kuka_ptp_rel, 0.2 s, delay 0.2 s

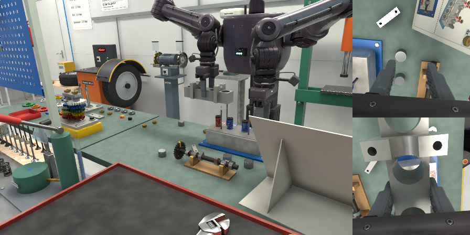R joints 121 29 -111 125 -71 19 98, 366 -82 1087, 0 0 -100, -100 6 0, 46. L joints 117 37 -125 94 -71 20 54, 523 219 1055, -1 0 -100, 100 0 -1, 45. Torso joints 815. Base. Camera 1321 496 1360, -74 -59 -32, -61 79 -5

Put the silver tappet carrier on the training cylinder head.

R: PTP_REL {A1 -1.01, A2 -7.01, A3 1.29, A4 -4.81, A5 0.56, A6 0.60, A7 1.94}
R: GRIP(35.8)
L: PTP_REL {A1 -0.02, A2 -0.15, A3 -0.01, A4 -0.31, A5 -0.03, A6 0.13, A7 -0.15}
